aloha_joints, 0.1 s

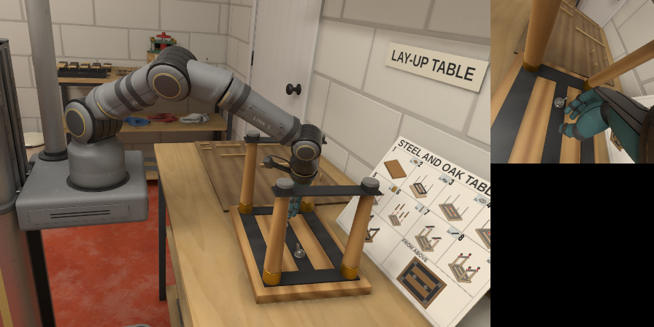R joints 45 52 29 73 -2 57 -78, 518 -178 91, -19 -20 -96, 58 77 -28, 17, tips 13 25 105, 20 54 105, 5 54 105. Torso joints 583. Base. Camera 138 -910 571, 29 87 -40, 96 -28 9
[0.794, 0.903, 0.504, 1.279, -0.031, 0.988, -1.366, 0.21, 0.013, 0.025, 0.105, 0.020, 0.054, 0.105, 0.005, 0.054, 0.105, 0.583, 0.000, 0.000, 0.000]

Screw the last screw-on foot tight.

[0.770, 0.959, 0.537, 1.208, -0.073, 1.097, -1.516, 0.22, 0.013, 0.024, 0.105, 0.020, 0.054, 0.106, 0.005, 0.054, 0.106, 0.583, 0.000, 0.000, 0.000]
